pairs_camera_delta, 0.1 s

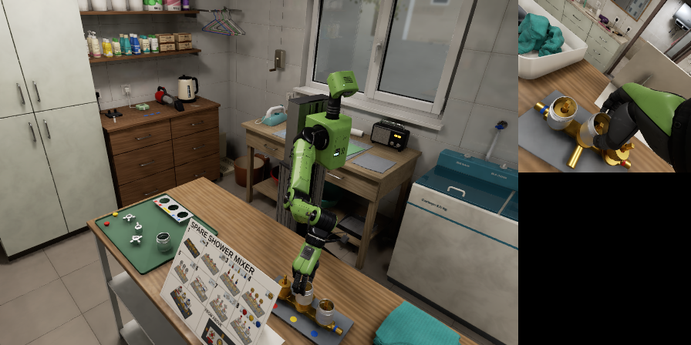R 150 366 1088, -2 89 46, -61 35 -71, 43, tips 15 17 124, 24 74 125, 6 75 125, -10 43 55. Base. Camera 1775, 3 -88 -47

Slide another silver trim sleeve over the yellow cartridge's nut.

position x=+0 y=+5 z=+3 rotation rx=+0.0 ry=+0.0 rz=+0.1 grip=-15 thumb thumb_x=+2 thumb_y=+21 thumb_z=-4 index index_x=-1 index_y=-10 index_z=-2 middle middle_x=+0 middle_y=-10 middle_z=-2 ring ring_x=+0 ring_y=+0 ring_z=+0 | base forward=+0 left=+0 turn_left=+0.0
